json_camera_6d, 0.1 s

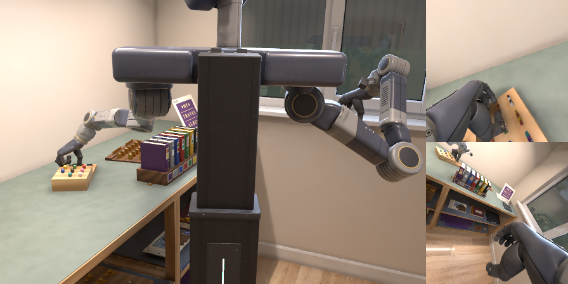R 454 -65 1342, -2 91 41, -60 -33 73, 50, tips 15 14 124, 21 79 125, 4 79 125, -13 80 122, -27 82 109. L -588 111 1638, -2 96 28, 99 -2 12, 9, tips 17 -30 105, 18 -64 108, 6 -44 67, -9 -40 59, -21 -40 54. Base. Camera 590, 2 -96 -28
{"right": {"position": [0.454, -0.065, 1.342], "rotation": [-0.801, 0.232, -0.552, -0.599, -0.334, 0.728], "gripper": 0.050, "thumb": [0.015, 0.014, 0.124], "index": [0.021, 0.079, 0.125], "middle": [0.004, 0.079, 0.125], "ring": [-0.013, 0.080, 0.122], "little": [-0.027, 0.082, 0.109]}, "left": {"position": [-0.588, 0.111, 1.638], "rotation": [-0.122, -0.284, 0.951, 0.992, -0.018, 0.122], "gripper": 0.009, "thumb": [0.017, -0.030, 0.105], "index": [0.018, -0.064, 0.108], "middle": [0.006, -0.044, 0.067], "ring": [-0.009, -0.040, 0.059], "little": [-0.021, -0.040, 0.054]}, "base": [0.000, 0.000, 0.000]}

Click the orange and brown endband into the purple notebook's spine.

{"right": {"position": [0.453, -0.066, 1.343], "rotation": [-0.801, 0.233, -0.552, -0.599, -0.333, 0.728], "gripper": 0.050, "thumb": [0.015, 0.014, 0.124], "index": [0.021, 0.080, 0.125], "middle": [0.004, 0.079, 0.125], "ring": [-0.013, 0.080, 0.122], "little": [-0.027, 0.082, 0.109]}, "left": {"position": [-0.588, 0.115, 1.638], "rotation": [-0.124, -0.279, 0.952, 0.992, -0.017, 0.124], "gripper": 0.000, "thumb": [0.018, -0.033, 0.104], "index": [0.019, -0.058, 0.105], "middle": [0.006, -0.044, 0.064], "ring": [-0.009, -0.041, 0.057], "little": [-0.021, -0.041, 0.052]}, "base": [0.000, 0.000, 0.000]}
